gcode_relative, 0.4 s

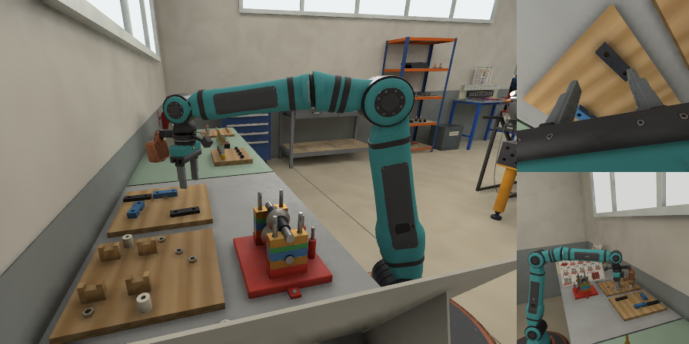R 686 -264 974, 0 0 -100, 48 88 0, 65. Base. Camera 667 551 1282, -23 -91 -34, -97 25 -1

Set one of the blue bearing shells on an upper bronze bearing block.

G91 G1 X51.3 Y-78.6 Z-22.4 A0.0 B0.4 C15.9 S64.9
